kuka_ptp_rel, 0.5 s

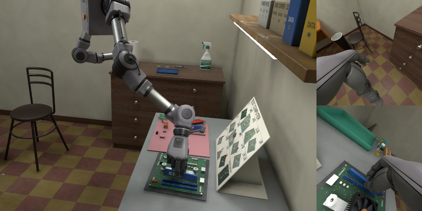R joints -17 51 54 24 -62 114, 140 -797 73, 0 0 -100, -56 -83 0, 2, tips 15 38 124, 21 56 125, 5 54 125, -12 43 56, -28 40 51. L joints -29 -2 123 -27 -100 139, 219 359 139, 39 3 -92, 69 -67 27, 96, tips 15 12 123, 26 -105 124, 5 -106 125, -16 -106 122, -40 -102 103. Torso joints 618. Base. Camera -296 -1589 713, 36 85 -38, 93 -37 4

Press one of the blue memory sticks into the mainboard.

R: PTP_REL {A1 1.74, A2 -0.50, A3 -2.82, A4 1.27, A5 2.33, A6 -4.56}
R: GRIP(0.0)
